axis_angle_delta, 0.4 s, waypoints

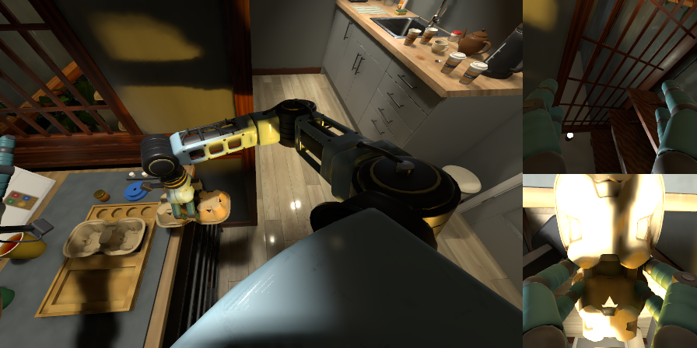R 433 -69 975, 0 0 -100, 79 -61 0, 55, tips 18 -35 131, 19 36 131, -19 37 131, -19 -37 131. L 545 161 1262, 94 -27 22, 34 82 -46, 112, tips 19 66 131, 19 -66 131, -19 -66 131, -19 66 131. Base. Head -43 54. Camera 107 -49 1480, 43 -40 -81, -68 -73 0

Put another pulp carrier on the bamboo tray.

right position: 0.0 0.0 0.0; gripper: 4.1; thumb: 0.0 0.7 -0.1; index: -0.1 -1.2 -0.1; middle: -0.1 -1.2 -0.2; ring: -0.1 1.2 -0.1
left position: -0.1 0.0 0.0; rotation: 0.90 0.04 -0.43 0.1; thumb: 0.0 0.0 0.0; ring: 0.0 0.0 0.0
base: -0.1 0.7 -7.5
